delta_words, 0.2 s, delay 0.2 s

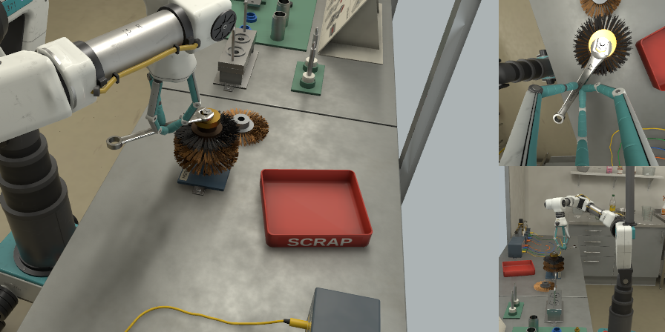R -112 598 756, -10 98 16, 55 19 -82, 4, tips 0 -16 199, 4 4 199, -3 3 199. Base. Camera 767, 5 67 74, 100 -7 0

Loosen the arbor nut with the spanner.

R right 3 down 1 away 3 tipnear 1 open 42t500531487i465478478m535478478 B500500500
